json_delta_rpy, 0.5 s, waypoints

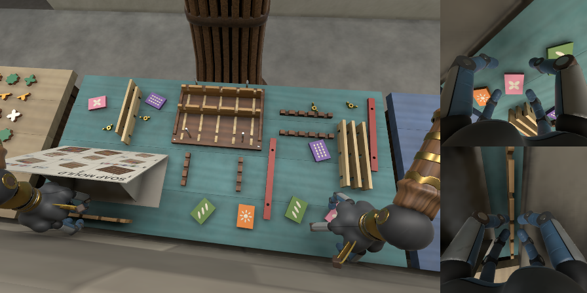R 834 -388 901, 16 0 -99, 70 -71 12, 31, tips 0 -26 178, 25 0 179, 0 25 178, -25 1 179. L 774 423 870, 0 0 -100, 15 -99 0, 94, tips 0 57 179, 57 0 179, 0 -57 179, -57 0 179. Base. Camera 804 115 1604, -32 -9 -94, -11 99 -6

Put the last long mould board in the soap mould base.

{"right": {"position": {"x": -0.5, "y": -0.1, "z": -31.6}, "thumb": {"thumb_x": 0.0, "thumb_y": 0.1, "thumb_z": 0.0}, "index": {"index_x": 0.3, "index_y": 0.1, "index_z": 0.1}, "middle": {"middle_x": 0.1, "middle_y": 0.1, "middle_z": 0.1}, "ring": {"ring_x": 0.1, "ring_y": 0.1, "ring_z": 0.0}}, "left": {"thumb": {"thumb_x": 0.0, "thumb_y": 0.0, "thumb_z": 0.1}, "index": {"index_x": 0.4, "index_y": 0.0, "index_z": 0.1}, "middle": {"middle_x": 0.0, "middle_y": -0.4, "middle_z": 0.1}, "ring": {"ring_x": -0.4, "ring_y": 0.0, "ring_z": 0.1}}, "base": {"forward": 0.0, "left": -0.1, "turn_left": 0.0}}
